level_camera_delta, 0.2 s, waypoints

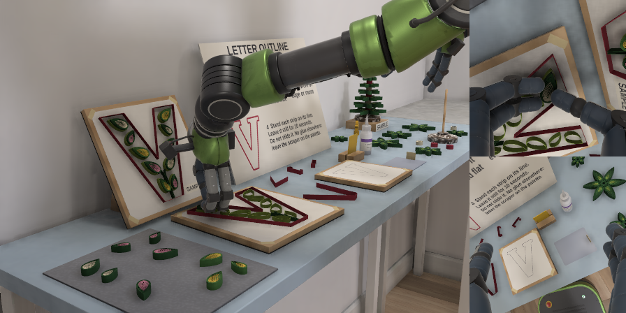R 386 125 1198, -47 78 42, 83 24 50, 126, tips 0 -75 146, 12 74 147, -12 74 147. L -47 307 877, -3 99 13, -36 -14 92, 7, tips 0 12 129, 12 -12 131, -12 -13 131. Base. Camera 330, 0 24 97, 100 1 0

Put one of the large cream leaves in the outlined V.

R500500499 L500500500500500500493t500497498i500502500m500503499 B500500500
